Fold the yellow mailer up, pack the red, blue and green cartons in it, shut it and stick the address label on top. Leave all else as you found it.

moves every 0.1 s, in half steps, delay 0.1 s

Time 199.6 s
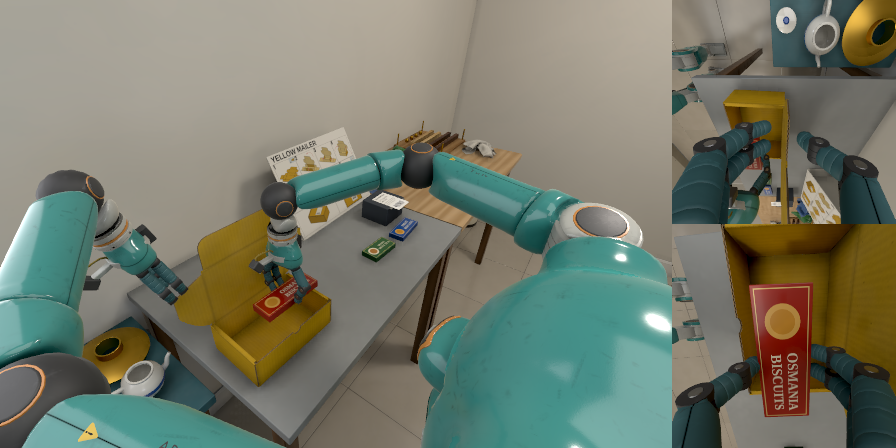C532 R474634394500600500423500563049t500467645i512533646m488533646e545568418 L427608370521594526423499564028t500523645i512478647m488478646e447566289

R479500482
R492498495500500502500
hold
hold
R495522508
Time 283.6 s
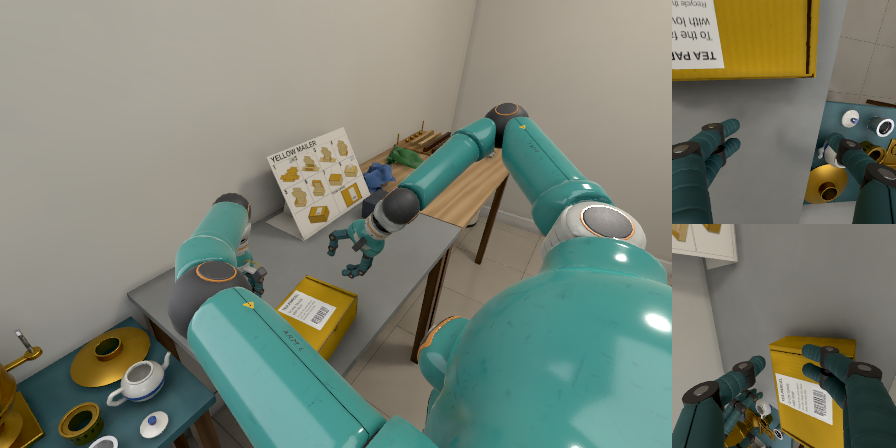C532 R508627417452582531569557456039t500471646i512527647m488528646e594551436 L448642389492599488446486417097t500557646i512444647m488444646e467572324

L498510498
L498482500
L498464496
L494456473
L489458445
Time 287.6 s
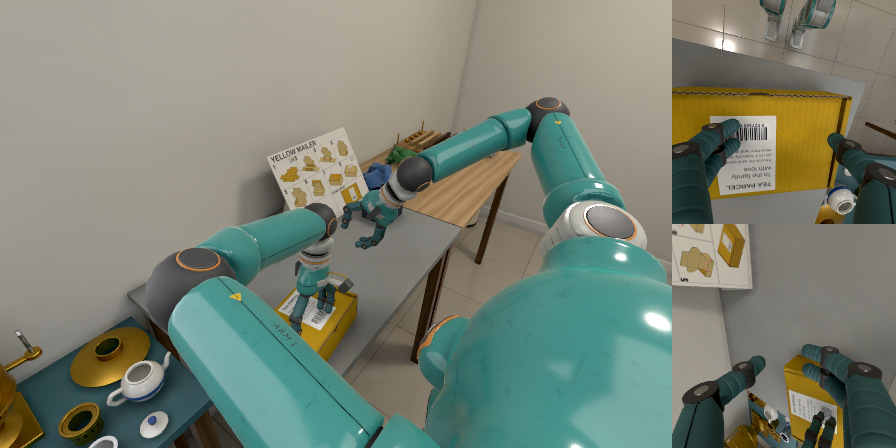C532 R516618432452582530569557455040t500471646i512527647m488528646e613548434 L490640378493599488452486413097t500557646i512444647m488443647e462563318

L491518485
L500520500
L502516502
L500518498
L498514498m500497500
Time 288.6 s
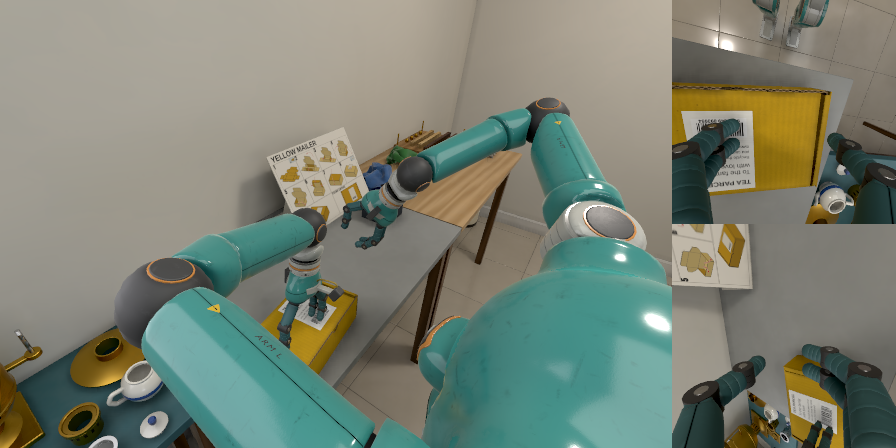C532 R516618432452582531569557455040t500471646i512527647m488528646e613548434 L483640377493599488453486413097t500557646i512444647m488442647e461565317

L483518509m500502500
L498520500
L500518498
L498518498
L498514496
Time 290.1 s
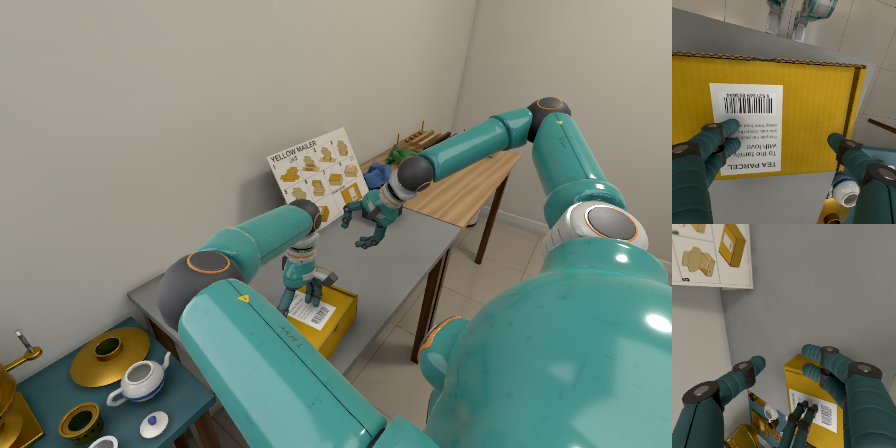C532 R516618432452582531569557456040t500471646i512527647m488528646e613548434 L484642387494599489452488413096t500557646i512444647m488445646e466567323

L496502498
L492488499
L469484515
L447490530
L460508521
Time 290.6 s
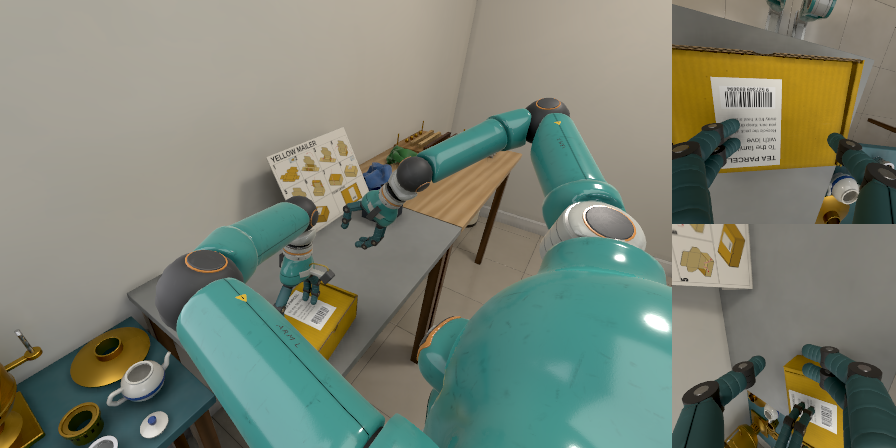C532 R516618432452582531569557455040t500471646i512527647m488528646e613548434 L479640389494599488452486413097t500557646i512444647m488444647e468568325

L485518507
L498520500
L500520498
L498520498m500499500
L498516498
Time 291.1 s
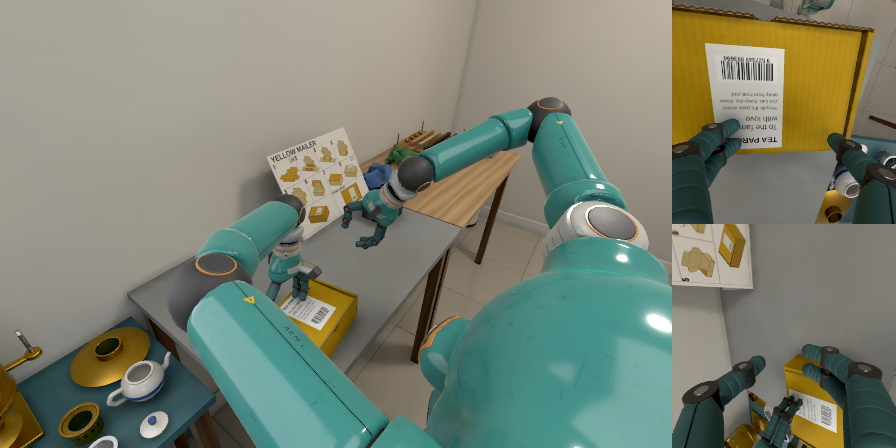C532 R516618432452582531569557456040t500471646i512527647m488528646e613548434 L476642391494599490452488413096t500557646i512444647m488445646e468569325

L498502498e507494507
L497488494
L482486470
L472490449
L479506460
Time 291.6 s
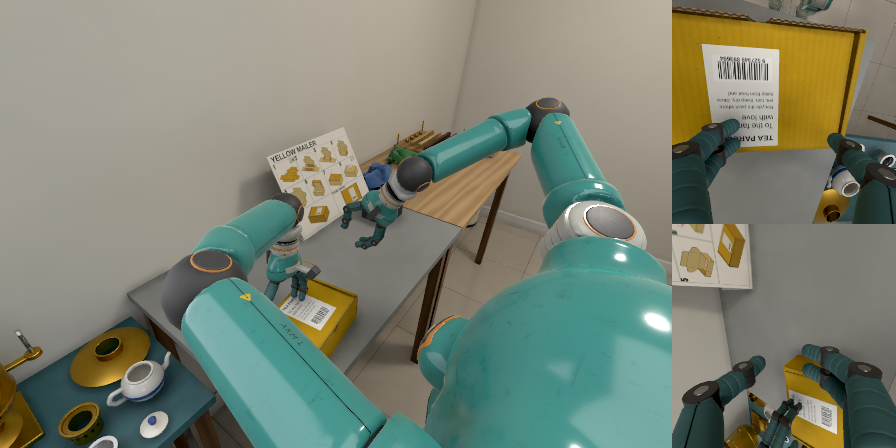C532 R516618432452582530569557455040t500471646i512527647m488528646e613548434 L473640387493599488452486413097t500557646i512444647m488443647e463566320

L493516485
L500520498
L500518500
L498518498
L498514498
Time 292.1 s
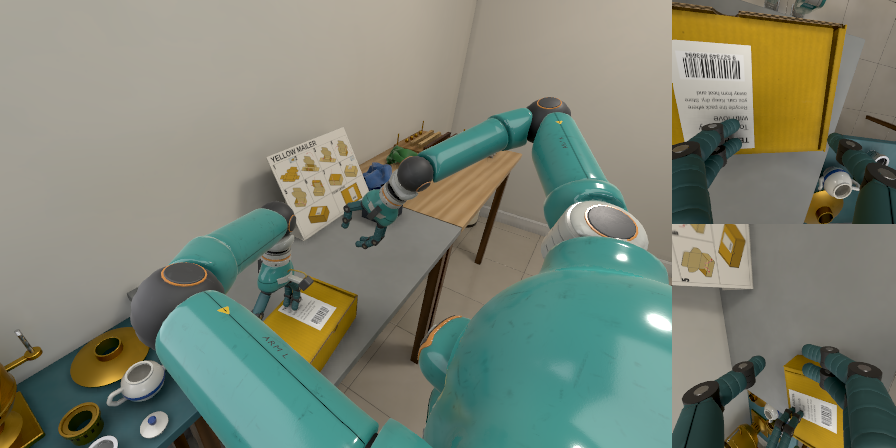C532 R516618432452582531569557456040t500471646i512527647m488528646e613548434 L472642383494599489452488413096t500557646i512444647m488445646e462567318

L500498498
L498480496m500498501
L490462477e491468483
L480452454
L471454437m500501500
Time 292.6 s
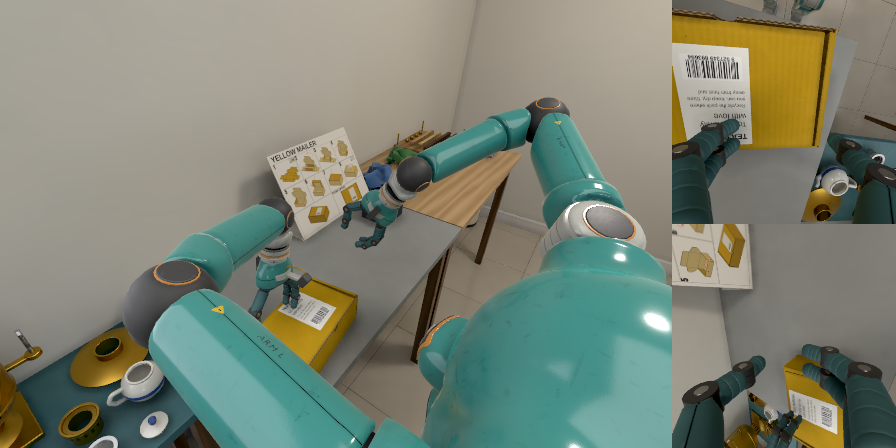C532 R516618432452582531569557455040t500471646i512527647m488528646e613548434 L470636380493599488452486413097t500557646i512444647m488443647e459562313

L468460429
L468462429
L470464431
L477470444
L483478460e489480461
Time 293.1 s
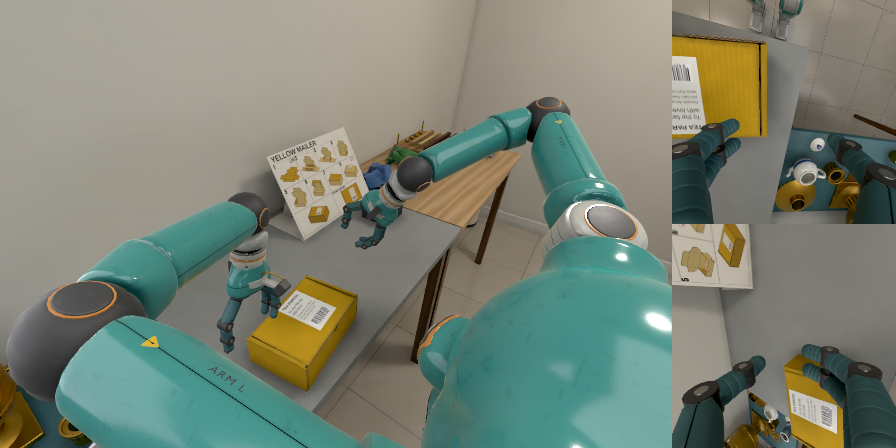C532 R516618432452582531569557455040t500471646i512527647m488528646e613548434 L462625361493599488452486413096t500557646i512444647m488444647e451555295

L490490479
hold
hold
hold
L500500500
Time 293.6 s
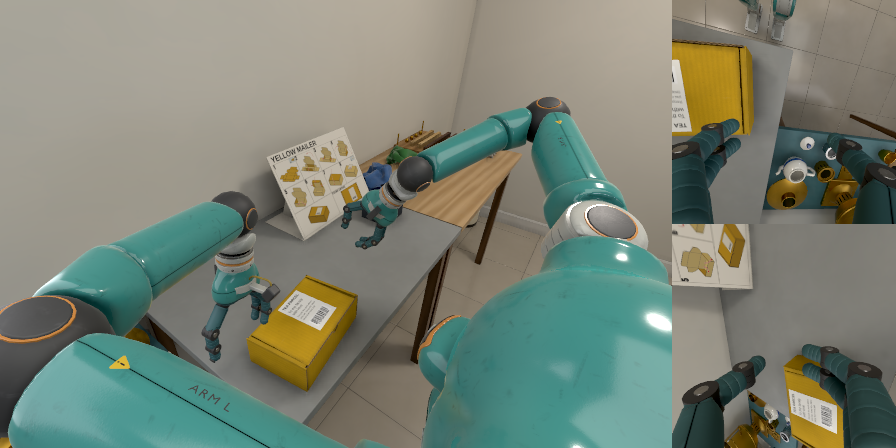C532 R516618432452582531569557455040t500471646i512527647m488528646e613548434 L460623357493599488452486413096t500557646i512444647m488444647e450554292

hold
hold
hold
hold
hold
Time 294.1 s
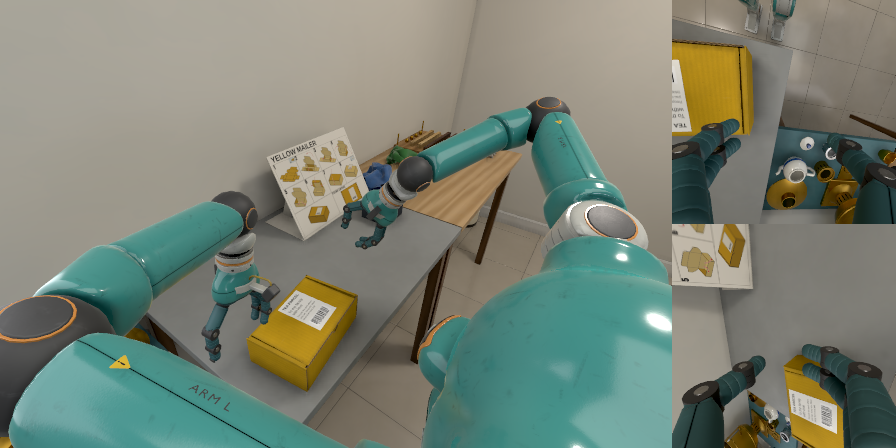C532 R516618432452582531569557455040t500471646i512527647m488528646e613548434 L460623357494599487452486413096t500557646i512444647m488444647e450554292

hold
hold
hold
hold
hold
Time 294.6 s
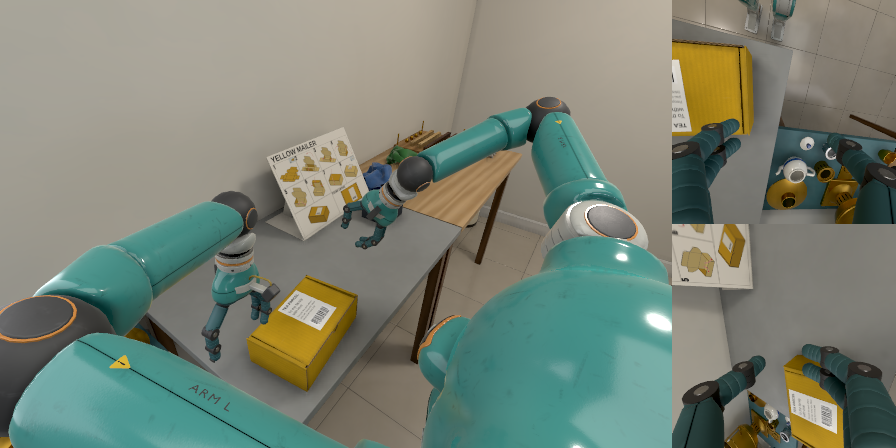C532 R516618432452582531569557455040t500471646i512527647m488528646e613548434 L460623357493599487452486413096t500557646i512444647m488444647e450554292

done
